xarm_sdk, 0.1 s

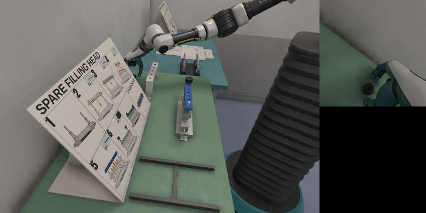R 388 -743 27, 0 0 -100, 50 -87 0, 44, tips 15 17 124, 24 76 126, 7 77 125, -10 40 66, -21 39 59. Base. Camera 1023 -122 470, -66 -46 -59, -60 79 6
arm.set_servo_cartesian([388.3, -743.3, 26.6, -179.8, 0.0, 29.9])
arm.set_gripper_position(393)
arm.move_thumb(14.9, 17.1, 124.0)
arm.move_index(23.7, 76.4, 125.7)
arm.move_middle(6.5, 76.5, 125.1)
arm.move_ring(-9.7, 40.2, 65.6)
arm.move_little(-21.5, 38.8, 59.3)
base.move(0.0, 0.0, 0.0)

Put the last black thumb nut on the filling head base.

arm.set_servo_cartesian([388.9, -743.3, 16.0, -179.9, 0.0, 29.9])
arm.set_gripper_position(396)
arm.move_thumb(15.0, 17.2, 124.0)
arm.move_ring(-9.7, 39.8, 65.5)
arm.move_little(-20.7, 39.5, 59.5)
base.move(-0.1, 0.2, 0.0)
